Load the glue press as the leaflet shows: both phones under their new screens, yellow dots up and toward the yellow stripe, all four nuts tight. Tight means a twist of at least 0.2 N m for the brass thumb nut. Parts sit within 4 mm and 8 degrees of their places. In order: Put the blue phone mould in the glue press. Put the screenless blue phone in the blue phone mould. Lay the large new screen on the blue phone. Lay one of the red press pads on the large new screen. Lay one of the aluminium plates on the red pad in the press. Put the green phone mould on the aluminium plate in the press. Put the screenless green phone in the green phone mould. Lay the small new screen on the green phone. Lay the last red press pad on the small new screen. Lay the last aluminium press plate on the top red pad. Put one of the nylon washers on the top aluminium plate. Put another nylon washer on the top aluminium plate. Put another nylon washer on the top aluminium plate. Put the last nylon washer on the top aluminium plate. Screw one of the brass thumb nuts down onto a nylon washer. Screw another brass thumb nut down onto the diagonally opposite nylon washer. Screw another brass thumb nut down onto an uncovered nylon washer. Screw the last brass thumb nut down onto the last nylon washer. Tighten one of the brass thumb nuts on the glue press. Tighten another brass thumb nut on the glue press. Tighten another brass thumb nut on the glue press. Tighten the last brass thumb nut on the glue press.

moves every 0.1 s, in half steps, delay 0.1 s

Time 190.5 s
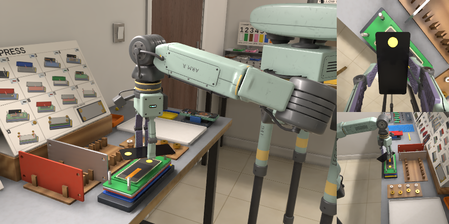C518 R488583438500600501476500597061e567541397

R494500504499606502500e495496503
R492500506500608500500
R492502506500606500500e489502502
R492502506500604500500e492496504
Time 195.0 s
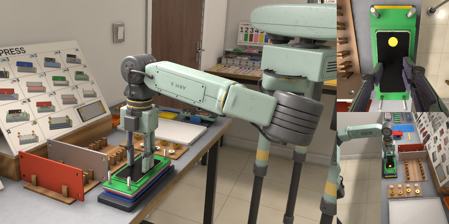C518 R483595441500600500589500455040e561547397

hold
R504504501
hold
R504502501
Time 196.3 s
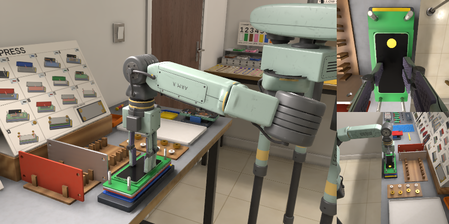C518 R485595442500600500589500455040e562547396

R500470500
R500482500
hold
hold
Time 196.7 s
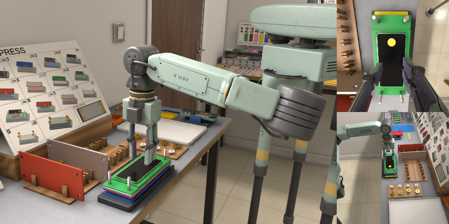C518 R485590442500600500589500455040e562545397

R488482498500490500478
R470462494500474500500
R439454488500448500500
R411462483500424500500
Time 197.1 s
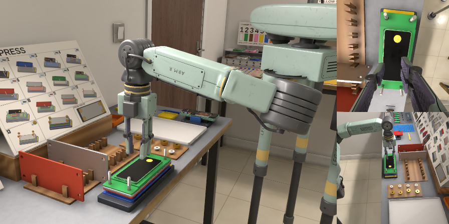C518 R482586441500600500593500463033e560542398

R389476477500408500500
R381490472499402502500
R379498472497400501500
R377498471497400501500
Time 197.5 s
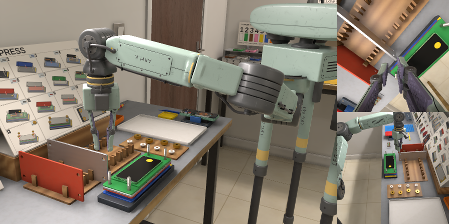C518 R458580436501600501595499531018e544536408

R381500472497404501500
R390504476497414503500
R413506481497436503500
R442508489497462503500
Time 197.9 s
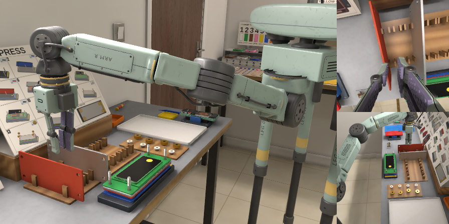C518 R434580430501600501556499583018e524537424

R468506494497482503500
hold
R499502497499500502500
hold
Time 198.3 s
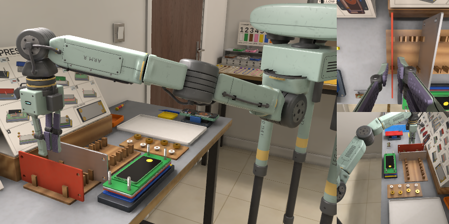C518 R428581429500600500546500589018e516539433

R500504500
R500514500
R498528499
R499536497
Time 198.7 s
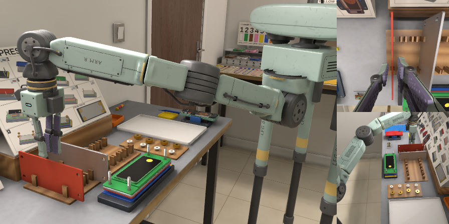C518 R428583429500600500546500589018e517539432

R498536499
R500520500
hold
hold
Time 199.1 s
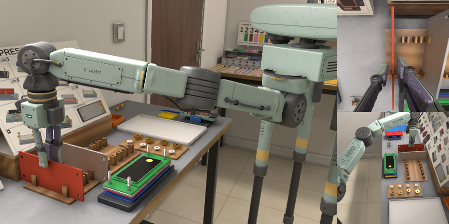C518 R428589429500600500546500589018e517542430

R500500500500500500482
hold
hold
hold
hold
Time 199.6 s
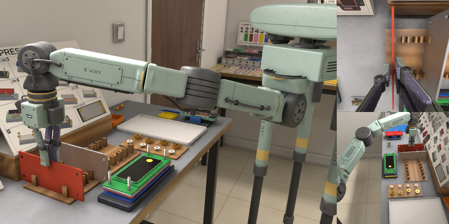C518 R428589429500600500546500589005e517542429

hold
hold
hold
hold
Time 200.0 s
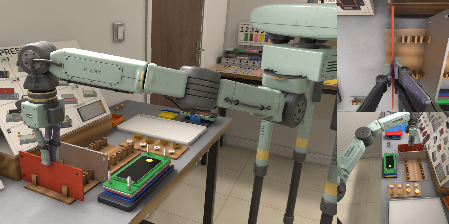C518 R428589429500600500546500589003e517542429

hold
R500490500
R500480500
R500464500
R502454501
R509446497503500505500
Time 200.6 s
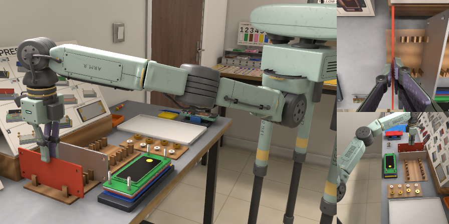C518 R428585429500600500546500589003e517540431

R521444488506500513500
R542434474513500525500
R564428467519500536500
R577432467528496537500
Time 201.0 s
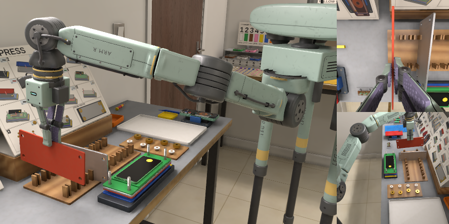C518 R432573427491599504546501589003e526534423

R575446477534490531500
R568468491541482522500
R564486505546476513500
R564496511551474507500
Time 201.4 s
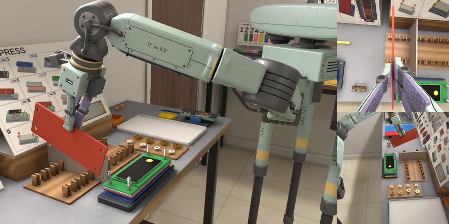C518 R448562422467591523540491591003e553535403

R562500510551474505500
R562506510551472507500
R561512512551472507500
R559520514551472507500
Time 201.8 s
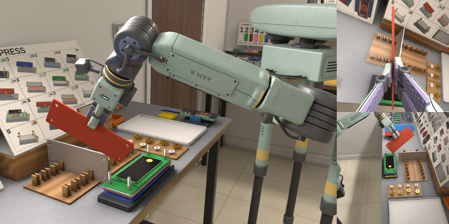C518 R461562424455577545523461589003e573546394

R557526513551472505500
R557528513551474507500
R559528514551474507500
R561532514551472507500
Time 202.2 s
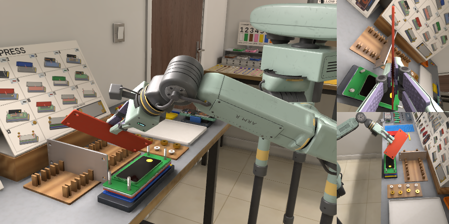C518 R473566427441556558509432573003e593564391

R558536515551472507500
R559540518551472507500
R557540517549474506500
R547544518545476505500
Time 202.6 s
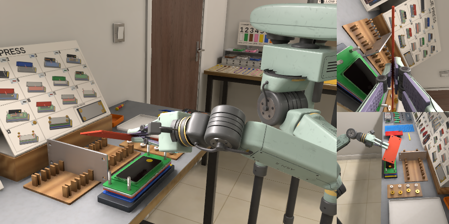C518 R485574430426530560500411545003e616586397

R537550517542478506500
R522554516538480506500
R512558515534482505500
R506550513527486503500
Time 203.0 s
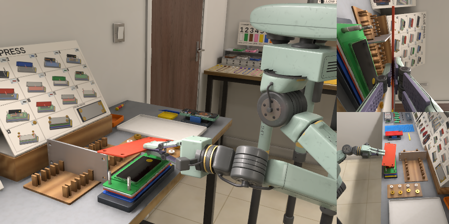C518 R493582433417511554499402518003e631606412

R504536508519490500500
R503518503
R501506503502498501500
R499500502500500500500
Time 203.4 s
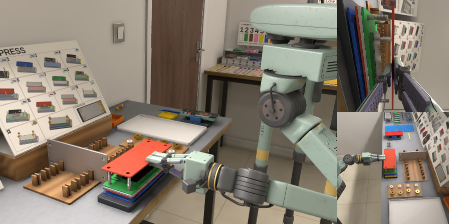C518 R494592436411500546500400500003e635614421

R500500500
hold
R500502500
R499506502
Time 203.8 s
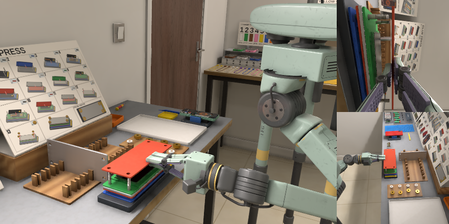C518 R494592436411500546500400500003e635614421

R499510502
R500510500
R500510500499500497500
R500510500497498491500
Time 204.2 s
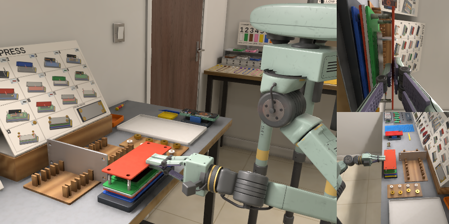C518 R494593436411500546501400500003e635616422

R500512500495498484500
R500500500501500503500
hold
hold
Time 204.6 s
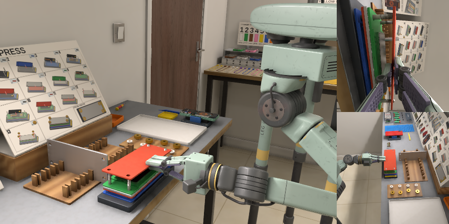C518 R494594436411503546499400504003e636613420

hold
hold
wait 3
R500502500
hold
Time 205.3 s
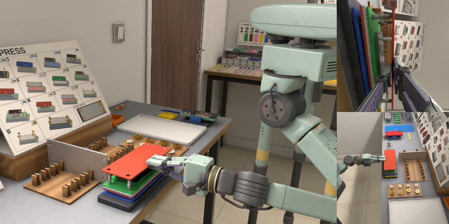C518 R494594436411500546501400502003e635615422

hold
R500502500
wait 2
R498502499
R500504500
R501502503
